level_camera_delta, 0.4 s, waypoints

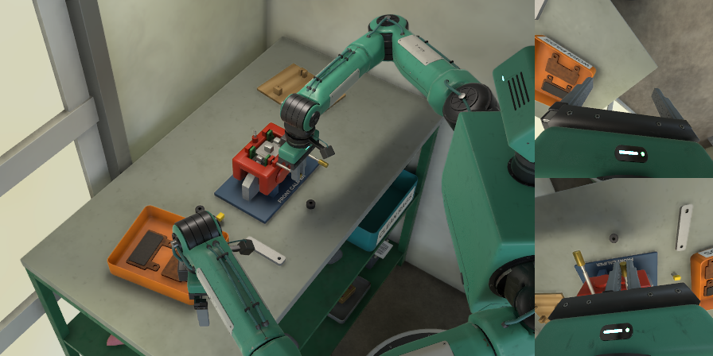R 77 1278 1160, 1 100 0, -58 0 -81, 11. L -128 1213 761, 0 100 0, 3 0 -100, 110. Base. Camera 1415, 0 74 67, 100 0 0

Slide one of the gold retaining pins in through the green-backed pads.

R475500518500500500490 L500500500500500500500 B500500500
